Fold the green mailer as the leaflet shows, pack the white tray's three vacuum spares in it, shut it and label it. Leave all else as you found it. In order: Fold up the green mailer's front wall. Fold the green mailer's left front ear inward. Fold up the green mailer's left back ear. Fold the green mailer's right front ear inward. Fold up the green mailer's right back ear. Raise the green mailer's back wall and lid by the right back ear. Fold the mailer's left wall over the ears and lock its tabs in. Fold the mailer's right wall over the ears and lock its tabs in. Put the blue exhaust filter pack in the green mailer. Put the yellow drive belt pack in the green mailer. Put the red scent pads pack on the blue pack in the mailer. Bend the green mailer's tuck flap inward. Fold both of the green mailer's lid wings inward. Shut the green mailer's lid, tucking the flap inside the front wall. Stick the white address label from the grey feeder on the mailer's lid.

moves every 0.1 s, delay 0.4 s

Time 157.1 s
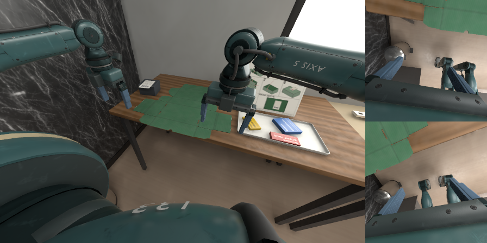C541 R530570319500600501589500455110e588525272 L436568348500600500589500455110e384523294 E526542

hold
R500498500 L500498500
R500493500e500493500 L500493500e500493500
R500485500e500485500 L500485500e500485500
R500478500e500479500 L500479500e500479500
R500474500e499476500 L500474500e501476500
R500475500e499477500 L500474500e501476500
R500478500e500479500 L500478500e500478500
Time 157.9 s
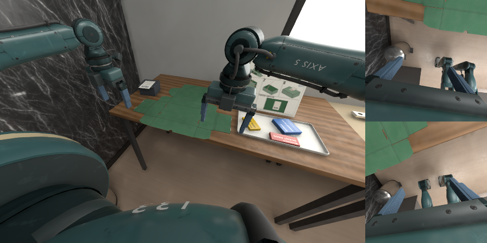C541 R530570319500600500589500455110e588526272 L436567348500600500589500455110e384524294 E526542

R500478500e500478500 L500479500e500478500
R500479500e500478500 L500479500e500478500
R500479500e500478500 L500478500e500478500
R500479500e500479500 L500478500e500479500
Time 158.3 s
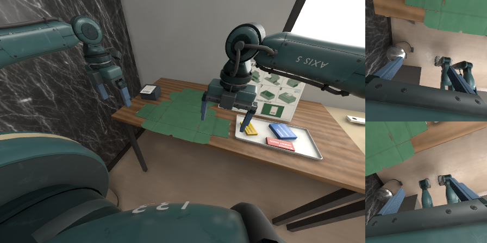C541 R530569319500600501589500455110e588525272 L436566348500600500589500455110e384523294 E526542

R500479500e500479500 L500480500e500480500
R500481500e500480500 L500481500e500481500
R500482500e500481500 L500482500e500481500
R500485500e501483500 L500485500e499483500
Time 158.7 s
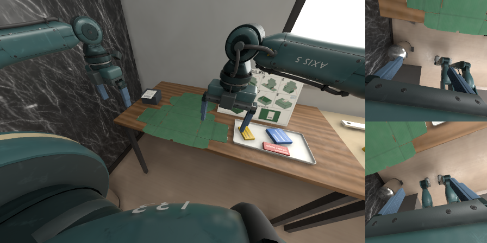C541 R530569319500600501589500455110e588525272 L436566348500600500589500455110e384523294 E526542

R500491500e501489501 L500491500e499489501
hold
L500501500
hold
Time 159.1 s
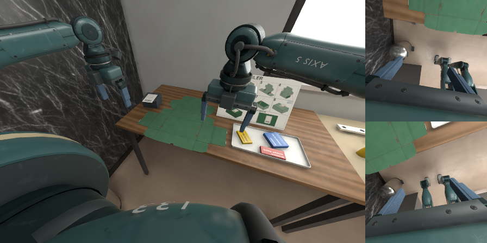C541 R530569319500600501589500455110e588525272 L436566348500600500589500455110e384523294 E526542

hold
hold
hold
R497501500500501502500
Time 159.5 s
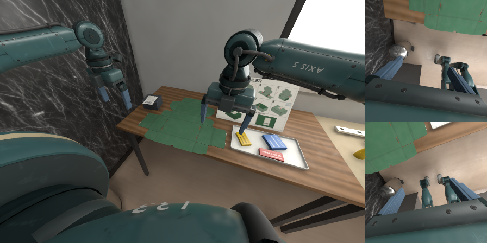C541 R530571319500600501589500455110e588525272 L436568348500600500589500455110e384523295 E526542

R493502500500502505500
R489503500499503508500
R486504500498505510500e502505500
R481504501498507513500e504506499
R477503501498509516500e505509499
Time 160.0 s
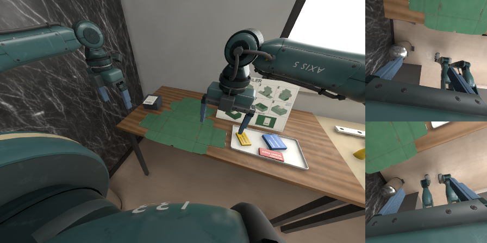C541 R529571319498600501589502454110e588526272 L436568348500600500589500455110e384523295 E526542

R473502501497511520500e507514499
R471500502495513522500e508516498
R469496503493514525500e508519498
R468491505492517527500e509522497
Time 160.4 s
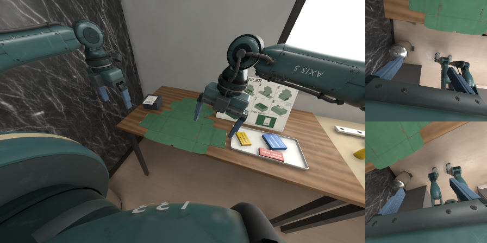C541 R522572319481598499583515447110e589528272 L436568348500600500589500455110e384523295 E526542

R469486508490519529500e508522497
R472481512487521531500e509523495
R477477516485523533500e510524494
R483473521483525534500e509527493
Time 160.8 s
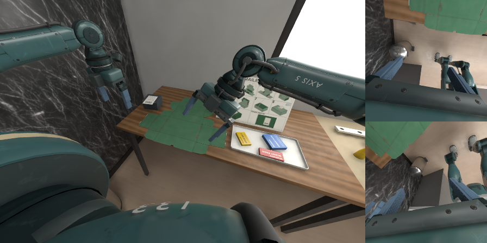C541 R510572320449586499562536430110e592535271 L436568348500600500589500455110e384523295 E526542

R492470527480527535500e510527491
R501470532477527537500e509527490
R513473537475528538500
R526477542473529539500
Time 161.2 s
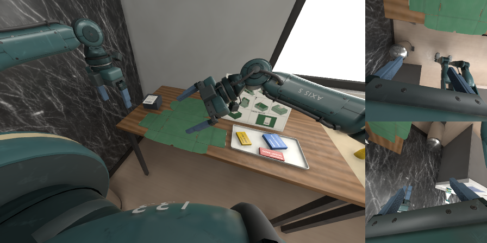C541 R498562326417555508517539409110e596543269 L436567348500600500589500455110e384522294 E526542

R539485545471530540500
R550496547470530541500
R561508546469531541500
R570522542469531541500
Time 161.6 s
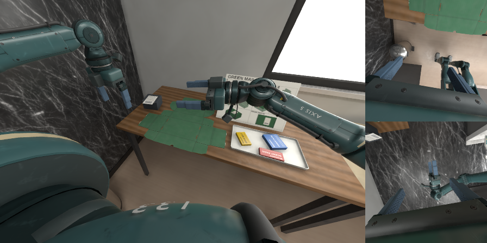C541 R501551340407511534466500406110e599556265 L436568348500600500589500455110e384523294 E526542

R578536535469532540500
R581551525469532540500
R581563514469533539500
R580574502470534537500
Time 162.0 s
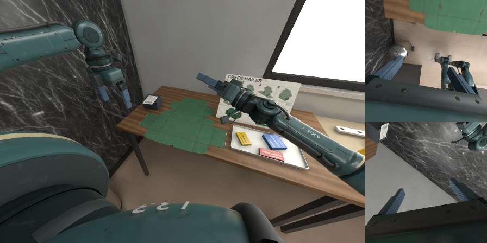C541 R524551360434485573450436442110e602569259 L436568348500600500589500455110e384523294 E526542

R576581489471535535500e501522477
R570584475473535531500e502518477
R565576465476535525500e505512479
R560564459479534518500e506507483
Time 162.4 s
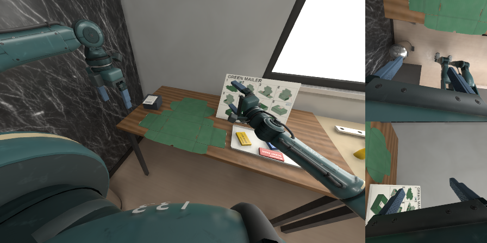C541 R559574368483499598486401497110e604579250 L436568348500600500589500455110e384523295 E526542

R556550456482534515500e507501487
R548538457486535520500e506498491
R534525464490535529500e504498497
R518516473494533533500e501498502
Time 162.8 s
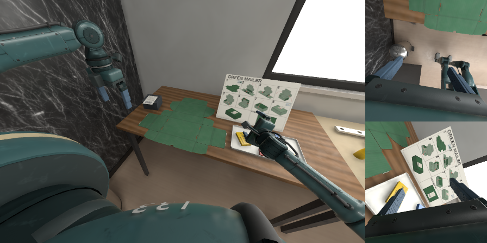C541 R588607356525537590536411526110e605587240 L436568348500600500589500455110e384523295 E526542

R506509480496530532500e499498505
R499505483496527529500e498498505
R495504483496524527500e499499504
R493502484495521524500e499499503
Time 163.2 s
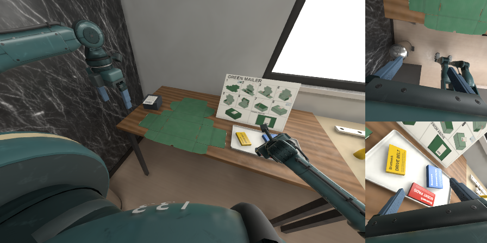C541 R606622339545565562576436513110e608587235 L436568348500600500589500455110e384523295 E526542

R492500486495518520500e499499503
R491499488495516517500e499499503
R492499490496513514500e500499502
R493498492497510511500e500499501
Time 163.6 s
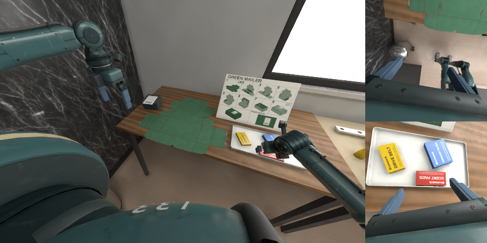C541 R605624331533584542594473481110e608587236 L436568348500600500589500455110e384523295 E526542

R495498493497507509500
R496499496498505506500
R497500498499503503500
R499500499499501501500
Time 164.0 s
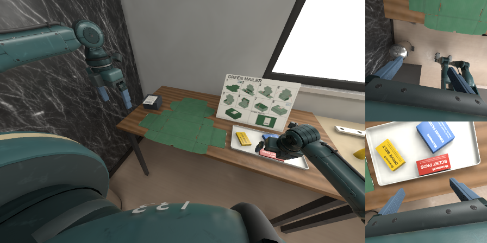C541 R601624326519593531592494461110e607587237 L436568348500600500589500455110e384523295 E526542

hold
hold
hold
B501501500
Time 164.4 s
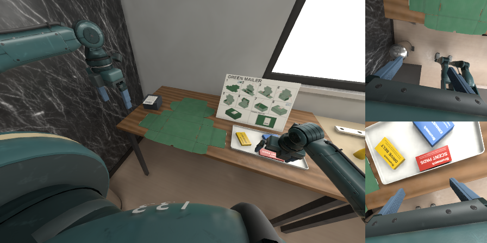C541 R600624325514595528589500455110e607587237 L436568348500600500589500455110e384523295 E526542

B503505501
B506510503
B508515504
B511519505
B514524506
B516528508
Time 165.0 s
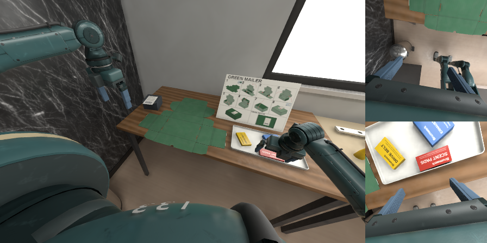C541 R600624325514595528589500455110e607587238 L436568348500600500589501455110e384523295 E526542

R499500501 B518531508
B519533509
B520535509
B521537510
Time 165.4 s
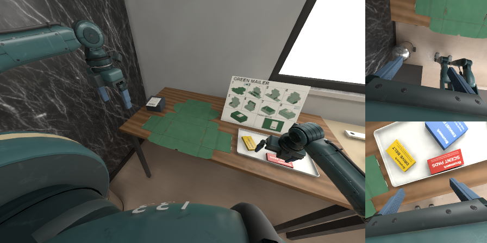C541 R600624325514595528589500455110e607587238 L436568348500600500589501455110e384523295 E526542

B522538510
R500500500 B522538510
B521537510
B521536510
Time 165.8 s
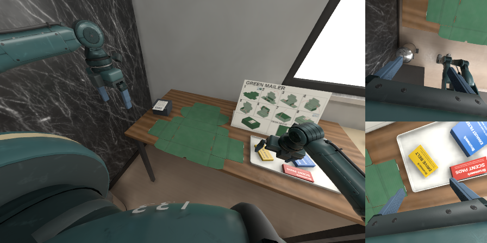C541 R600624325514595527589500455110e607587238 L436568348500600500589500455110e384523295 E526542

B520534509
B518532508
B516529508
B514525507
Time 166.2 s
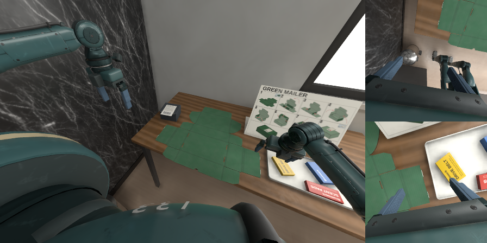C541 R600624325514595527589500455110e607587237 L436568348500600500589500455110e384523294 E526542

B512521506
B510517504
B507512503
B504507502
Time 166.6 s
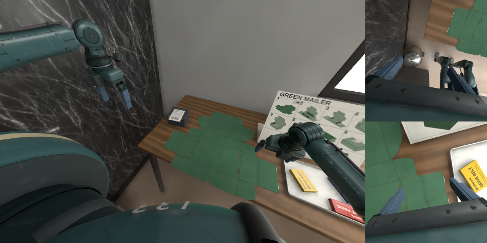C541 R600624325514595527589500455110e607587237 L436568348500600500589500455110e384523294 E526542

hold
hold
hold
hold
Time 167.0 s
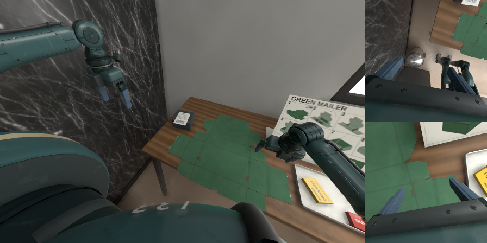C541 R600624325514595527589500455110e607587237 L436568348500600500589500455110e384523294 E526542

hold
E496501
E476503
E446507
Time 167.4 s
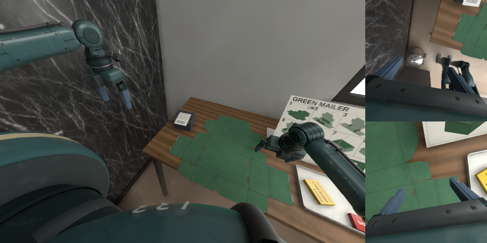C541 R600624325514595527589500455110e607587238 L436568348500600500589500455110e384523295 E526542

E419510
E408512
E421510
E450507
hold
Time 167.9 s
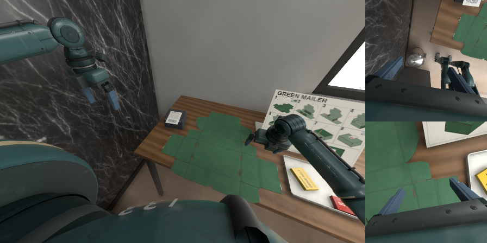C542 R587623337510595529594500467110e605587251 L421568339500600500594500467110e376523280 E519543

hold
hold
hold
hold
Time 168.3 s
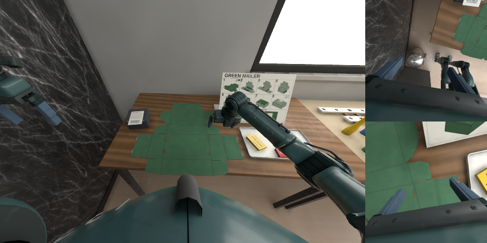C545 R549622359501595531600500497110e592586283 L390567311500600500600500497110e366522240 E501545

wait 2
L499502501500499500500
L496505502501498499500
L492510503502496498500
L490516504502495498500
L489522506502494498500
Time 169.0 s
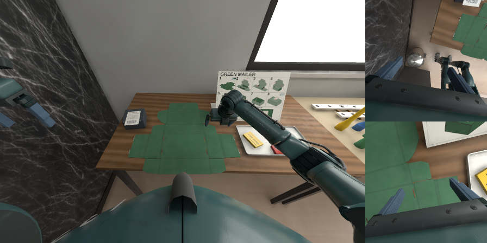C545 R546622360500595531600500499110e591586285 L389567309500600500600500499110e366522238 E500545

L488527509502492497500
L489532511502491496500
L493538513502492496500e498543506
L499544516502493497500e501551509
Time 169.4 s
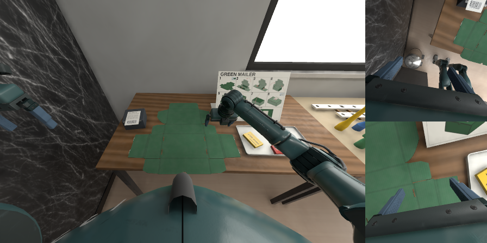C545 R546622360500595531600500499110e591586285 L386572310502600503600498505110e365528238 E500545

L507547521502493497500e505550514
L514549523502494497500
L524548527502496498500
L533547531
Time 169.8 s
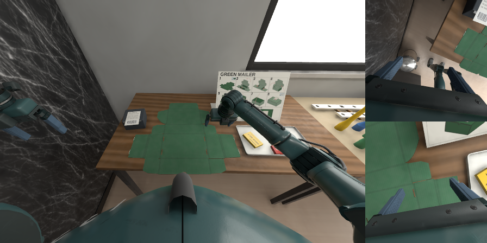C545 R546622360500595531600500499110e591586285 L382587315508600506598491517110e363542239 E500545

L542543534502501499500
L549538536503503500500
L555531536504504502500e530529537
L560523536505505503500e532522538
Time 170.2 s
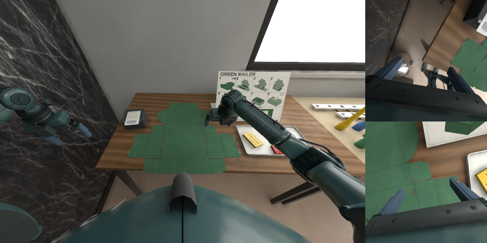C545 R546622360501595531600500499110e591586285 L389607326511599509596487524110e367563247 E500545

L562516535506506504500e535518538
L562509533507507505500e536514536
L559503529507508505500e535509533
L555498525507507505500e532505529
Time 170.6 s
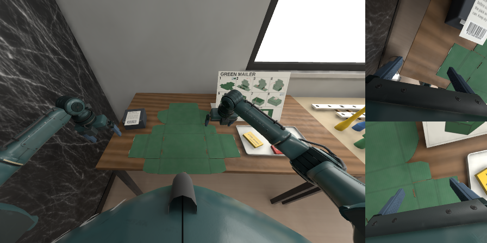C545 R546622360501595531600500499110e591586285 L411623341510599512597488520110e379579262 E500545

L549495522508506505500e529502525
L542493518507506504500e525500520
L534493513506505503500e521499515
L526494509505504502500e515499511
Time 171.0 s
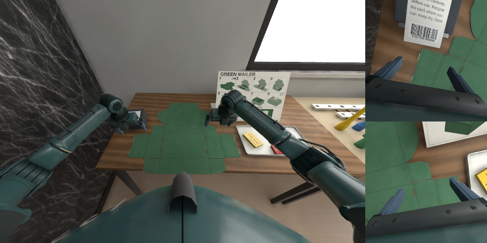C545 R546622360501595531600500499110e591586285 L436626354505598520599494509110e395585278 E500545

L516496506503503501500
L507498503
L502500500501500500500
hold
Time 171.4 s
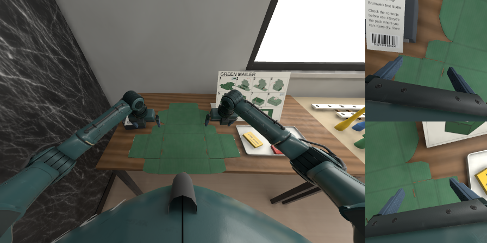C545 R546622360501595531600500499110e591586285 L453624361501596529600499500110e406586287 E500545

hold
R500501500500500500486 L499501500500500500486
R502504502 L497504501
R504508503500500500475 L495507503500500500473
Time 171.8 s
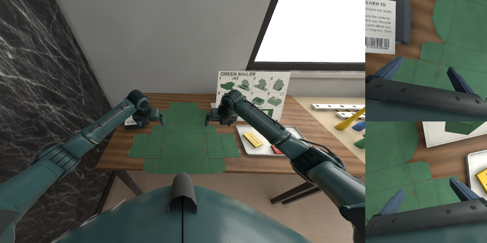C545 R546622360500595531600500499110e591585285 L456623362501595531600500499110e409585289 E500545

R505509504 L494509503
R505509504500500500479 L494509503500500500477
R505509504 L494509503
R505510503500500500481 L494509503500500500481
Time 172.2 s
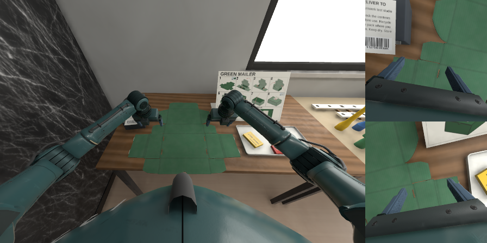C545 R547623361500595531600500499094e591586285 L456624362501595531600500499096e408585288 E500545

R505510503 L495509503
R505510504500500500482 L495509503500500500482
R505509504 L495509503
R504509504500500500482 L495509503500500500482
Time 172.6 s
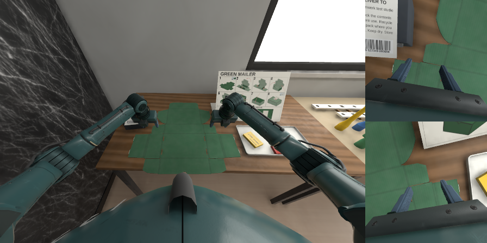C545 R549627362500595531600500499064e591586284 L453628364501595531600500499064e408586287 E500545

R505509504 L494509503
R505509504500500500481 L494509503500500500481
R505509504 L494509503
R504509504500500500481 L495509503500500500481
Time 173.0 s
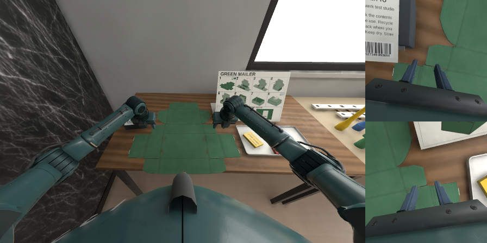C545 R551631364500595531600500499037e591587284 L451632365501595531600500499037e408587287 E500545

R505510504 L495508503
R505510503 L495509503
R503511502 L497511502
R500513501 L499513501
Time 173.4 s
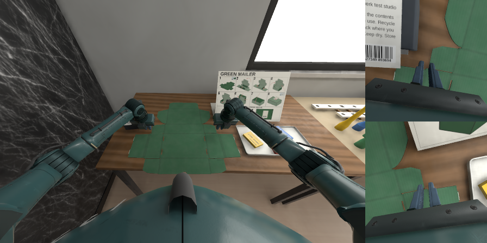C545 R553635365500595530600500499009e591588284 L448636366501595531600500499009e408588286 E500545

R500514500 L500514500
R499513499 L500513499
R498508496 L500508496
R496506491 L499507491
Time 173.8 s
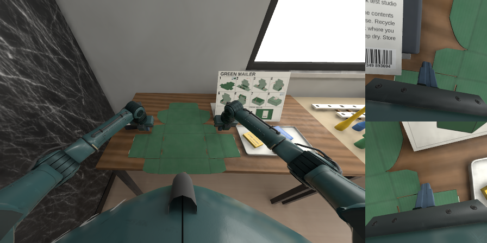C545 R555640367500595530600500499000e590588283 L447640367501595531600500499000e408588286 E500545

R493506483 L497507483
R491506476 L496507476
R490506474 L495507473
R490505475 L495507474
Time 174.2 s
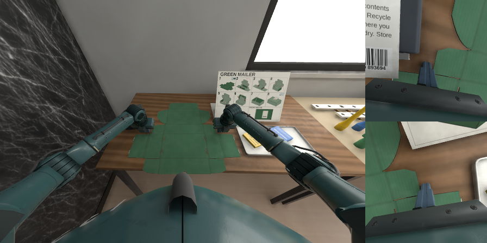C545 R555643367501595532600500499000e589590283 L447643368501595533600500499000e409590285 E500545

R491505479 L495507479
R493503483 L496504484
R495490489 L497493489e492495498
R495476494497500501516 L501480492498500500500
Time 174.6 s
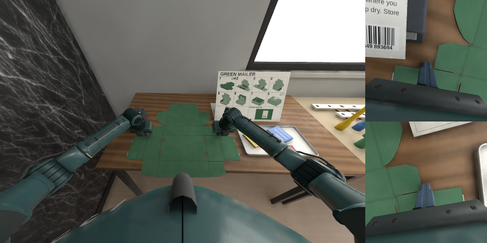C545 R552643359501595533600500499000e592592279 L445642360501595533600499499000e404591280 E500545

R490470495496500501500e499489511 L511473484501501497500
R483476491494500500530 L522478469502503493500
R479484488493500500500 L529488457504504490500
R478491487492500500527 L533496450504504489500
